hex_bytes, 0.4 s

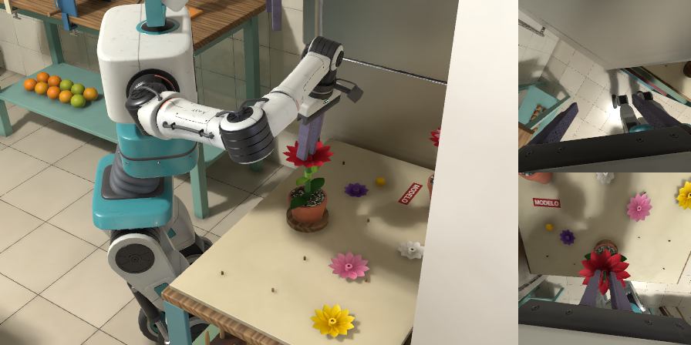R 83 860 1330, -13 99 11, -62 0 -78, 22. L 19 735 1834, 0 100 0, 12 0 -99, 128. Base. Camera 1890, -2 57 82, 100 3 0

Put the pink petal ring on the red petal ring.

8118315EC7E68127E9D41800800800800800800000800800800
